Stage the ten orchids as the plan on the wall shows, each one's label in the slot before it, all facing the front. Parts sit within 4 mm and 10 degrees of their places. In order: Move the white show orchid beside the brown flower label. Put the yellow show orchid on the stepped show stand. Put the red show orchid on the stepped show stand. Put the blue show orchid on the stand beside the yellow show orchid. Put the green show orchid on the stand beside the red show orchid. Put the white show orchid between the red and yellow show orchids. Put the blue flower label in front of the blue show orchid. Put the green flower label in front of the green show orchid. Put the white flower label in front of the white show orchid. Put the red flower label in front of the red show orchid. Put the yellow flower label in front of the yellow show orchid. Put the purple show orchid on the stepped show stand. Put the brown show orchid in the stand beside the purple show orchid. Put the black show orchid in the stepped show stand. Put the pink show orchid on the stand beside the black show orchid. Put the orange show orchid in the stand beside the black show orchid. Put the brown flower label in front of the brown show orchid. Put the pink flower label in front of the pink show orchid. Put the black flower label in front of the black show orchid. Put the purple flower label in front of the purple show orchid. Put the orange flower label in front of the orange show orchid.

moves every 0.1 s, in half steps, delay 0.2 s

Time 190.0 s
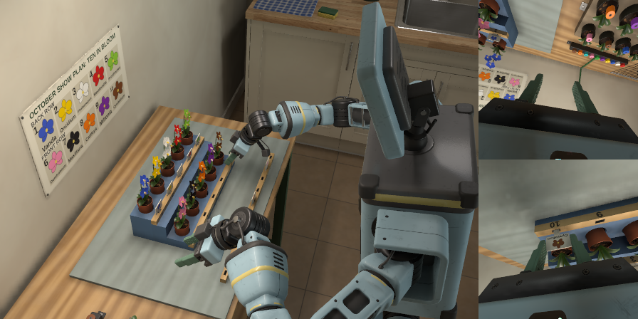C542 R495809595452587514472500404046e597760605 L469750443427567516478500402058e529723360

R500500500
hold
R500500500500500500507
hold
hold
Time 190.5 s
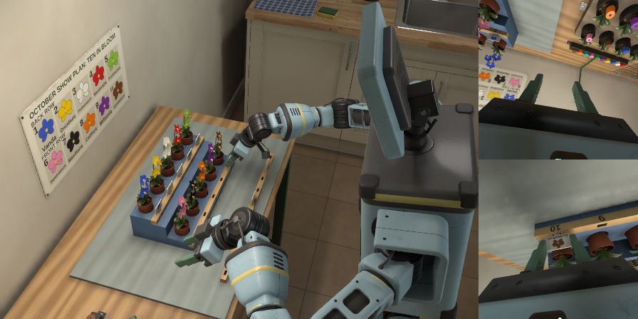C542 R495810595452587514472500404052e597760605 L469750443427567516478500402058e529723360

hold
R501496499
R513474495
R528452494
R552448494
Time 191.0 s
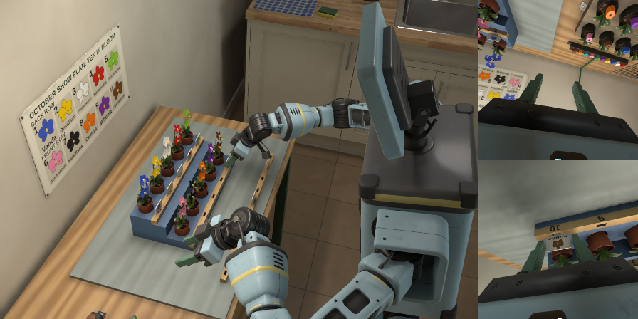C542 R496808595452587514472500404053e597759606 L469750443428567516478500402058e529723360

R574456498
R592468499
R602480497e587452539
R606498496
R602516497
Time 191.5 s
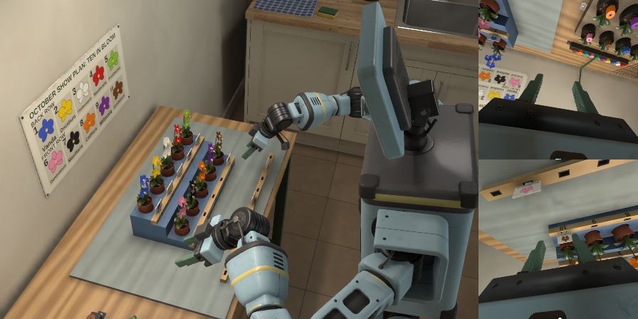C542 R517797594452586514472500404053e615750615 L469750443428567516478500402058e529723360

R582528500
R555532503
R527522501
R508508500
hold
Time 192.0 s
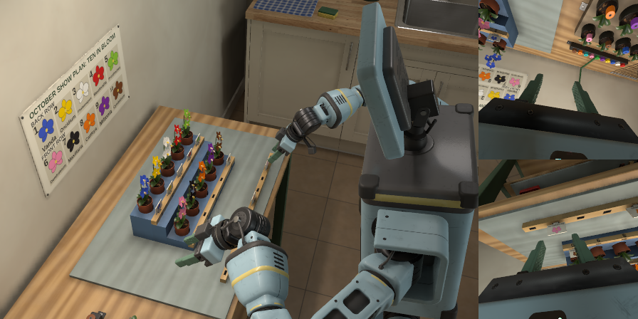C542 R536803594452587514472500404053e630741619 L469750443427567516478500402058e529723360

hold
R490520505
R480540506
R478546506
R480538506
R486528503
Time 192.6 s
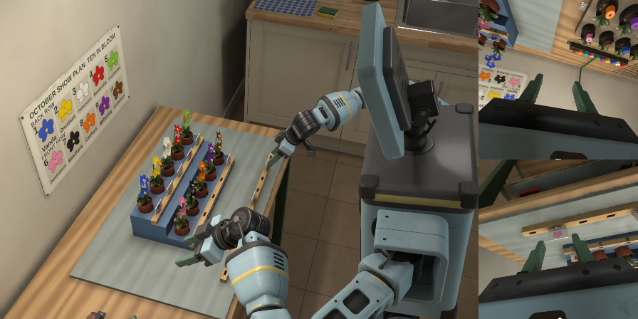C542 R533810595452587514472500404053e628746618 L469750443428567516478500402058e529723360

R490518502
R494508503
hold
R500500500
R500500500500500500491
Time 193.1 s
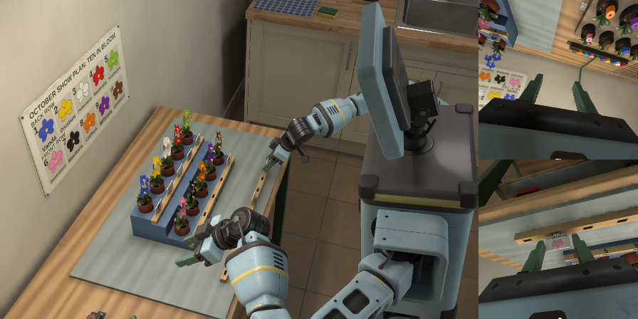C542 R530814595452587514472500404053e626749616 L469750443427567516478500402058e529723360

hold
R500500500
hold
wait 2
R500472500
R498446496
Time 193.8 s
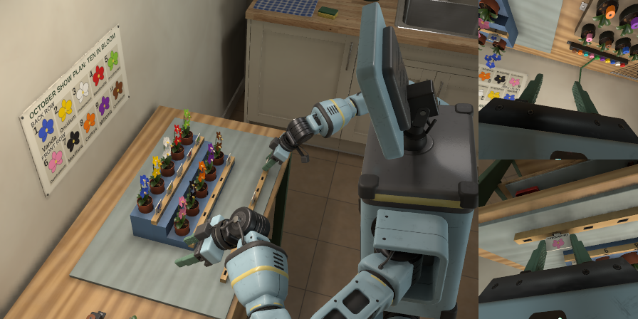C542 R530814595452587514472500404046e626749616 L469750443427567516478500402058e529723360

R487438479500502500500
R476448458499506499500
R460454435499506499500
R448462418500506500500e416546473
R441470411
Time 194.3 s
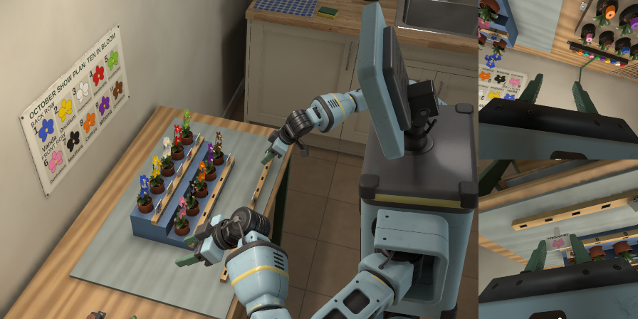C542 R527801589453587515469500405046e619751615 L469750443427567516478500402058e529723360

R438476411
R438484411
R438486411500498500500
R437488410
R437492410500498500500
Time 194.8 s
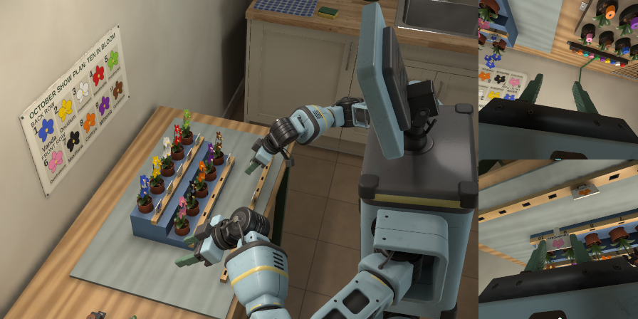C542 R511794565453587516468500405046e593762602 L469750443427567516479500402058e529723360

R437494410500496500500e415506433
R437496410e422498432
R435498411
R435502411499498501500
R435508411500496500500
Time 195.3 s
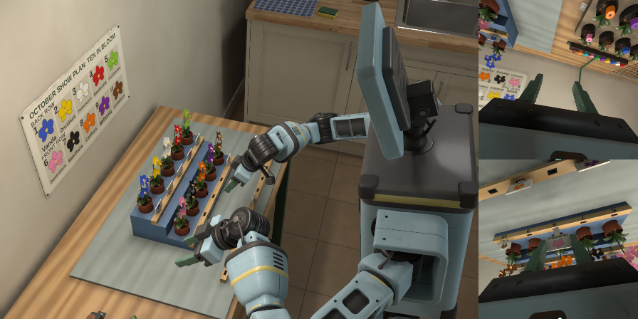C542 R493792541453587515470500405046e571764583 L469750443427567516478500402058e529723360

R437512413
R435520417
R438532423499498501500
R455542443
R472544465e486498459
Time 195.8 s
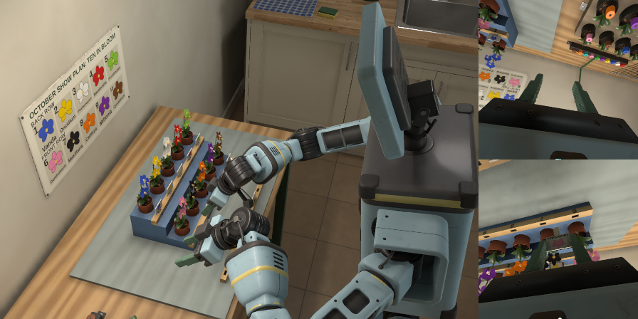C542 R476796517453587515471501404046e557762559 L469750443427567516479500402058e529723360

R487530485500500500500
hold
hold
hold
hold
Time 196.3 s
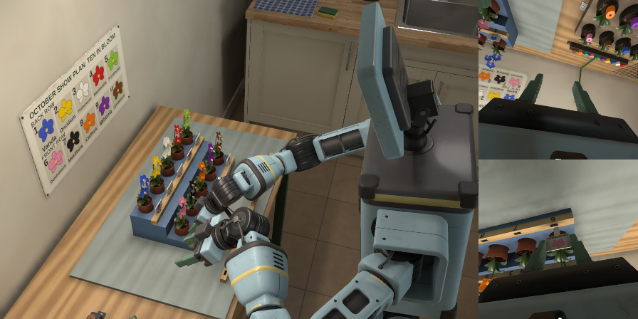C542 R470803510452587514472500404046e555762553 L469750443427567516478500402058e529723360

hold
R499508504
R499518507
R497522506
R499522501
R500522500
